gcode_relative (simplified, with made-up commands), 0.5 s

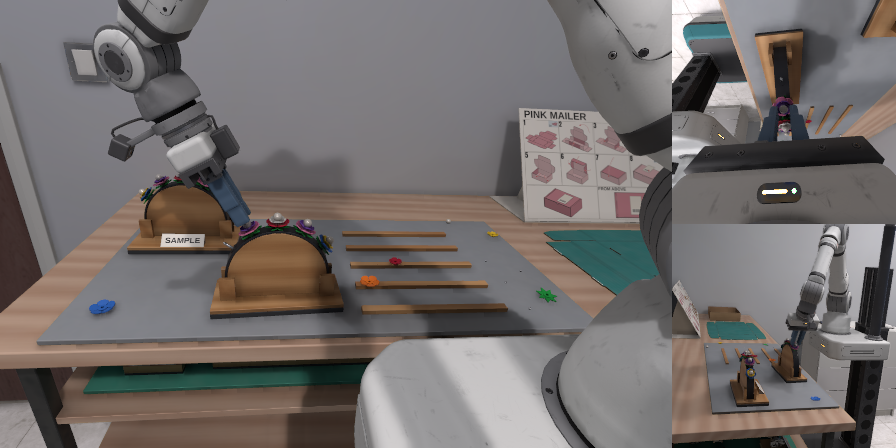R 392 352 159, 3 -46 -89, 100 6 0, 16. Base. Camera -102 277 367, 91 -12 -41, -10 -99 5

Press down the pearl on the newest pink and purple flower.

G91 G1 X-2.3 Y1.4 Z2.2 A0.5 B0.2 C0.0 S0.0
